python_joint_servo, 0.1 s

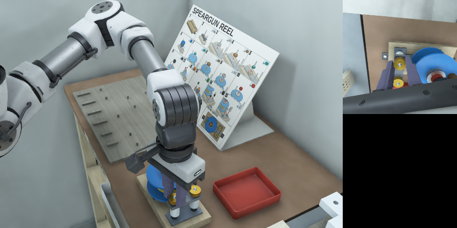R joints -20 105 83 128 74 86 -114, 497 -267 953, 0 0 -100, -10 99 0, 24. Torso joints 614. Base. Camera 191 -638 1503, 51 64 -58, 78 -62 0
arm.servo_j([-0.349, 1.839, 1.456, 2.233, 1.290, 1.495, -1.992])
arm.gripper.move(0.024)
torso.move(0.614)
base.move(0.000, 0.000, 0.000)

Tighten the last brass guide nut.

arm.servo_j([-0.337, 1.780, 1.423, 2.232, 1.316, 1.558, -1.505])
arm.gripper.move(0.000)
torso.move(0.613)
